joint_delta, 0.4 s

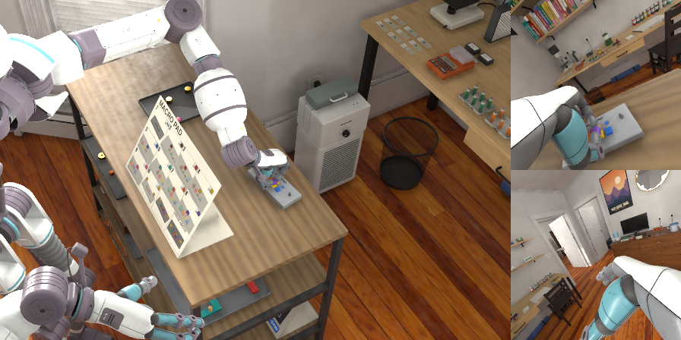R joints 48 71 -13 123 -114 61 -91, 653 -322 511, 41 70 -58, 88 -48 4, 119, tips 21 -14 152, 30 130 154, 6 130 155. L joints 99 58 -120 104 41 -78 123, 662 440 42, 4 6 -100, -50 -86 -7, 4, tips 24 -39 134, 27 -72 136, 9 -55 81. Torso joints 553. Base. Camera 990 -926 1702, -18 63 -75, 95 30 2

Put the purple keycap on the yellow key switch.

Rt500500500 L493497501496496503504496t501496498i501504499m500500500 B500500500
